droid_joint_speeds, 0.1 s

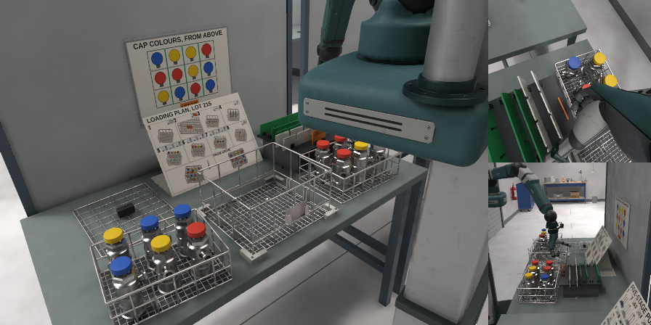R joints 48 73 71 27 120, 504 -466 989, 68 3 -74, -71 -25 -66, 61, tips 15 -12 123, 23 63 94, 5 65 99. Torso joints 930. Base. Camera -169 626 1443, 62 -63 -46, -74 -67 -6

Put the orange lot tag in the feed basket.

[-0.05, 0.37, -0.33, -0.08, 0.54, 0.36, 0.000, 0.000, 0.000, 0.000, 0.000, 0.000, 0.000, 0.000, 0.000, 0.001, 0.000, 0.000, 0.00]
